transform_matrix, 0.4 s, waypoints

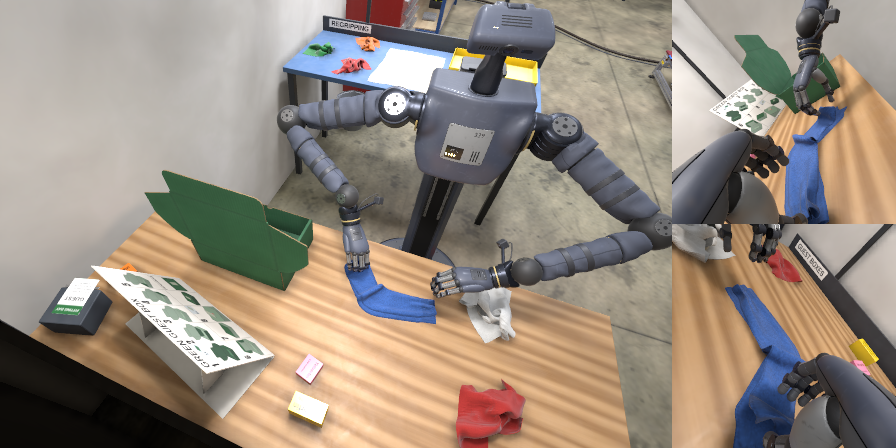R 384 -225 49, 4 3 -100, 82 56 5, 44, tips 15 18 124, 21 77 125, 4 76 125, -12 77 122, -28 78 109. L 430 45 93, 10 -41 -91, -23 88 -42, 56, tips 15 -12 124, 21 -83 125, 4 -83 125, -13 -83 122, -28 -84 109. Base. Camera 1003 -134 962, -62 -18 -76, -30 95 2
right matrix: -0.565 0.824 0.039 0.384 0.825 0.564 0.026 -0.225 -0.001 0.047 -0.999 0.049; gripper: 0.044; thumb: 0.015 0.018 0.124; index: 0.021 0.077 0.125; middle: 0.004 0.076 0.125; ring: -0.012 0.077 0.122; little: -0.028 0.078 0.109
left matrix: -0.968 -0.230 0.104 0.430 -0.252 0.877 -0.410 0.045 0.003 -0.423 -0.906 0.093; gripper: 0.056; thumb: 0.015 -0.012 0.124; index: 0.021 -0.083 0.125; middle: 0.004 -0.083 0.125; ring: -0.013 -0.083 0.122; little: -0.028 -0.084 0.109
base: 0.000 0.000 0.000

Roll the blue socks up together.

right matrix: -0.564 0.824 0.041 0.385 0.825 0.564 0.025 -0.225 -0.002 0.048 -0.999 0.018; gripper: 0.043; thumb: 0.015 0.017 0.124
left matrix: -0.968 -0.229 0.104 0.430 -0.252 0.876 -0.410 0.045 0.003 -0.423 -0.906 0.092; index: 0.021 -0.084 0.125; little: -0.028 -0.085 0.109
base: 0.000 0.000 0.001
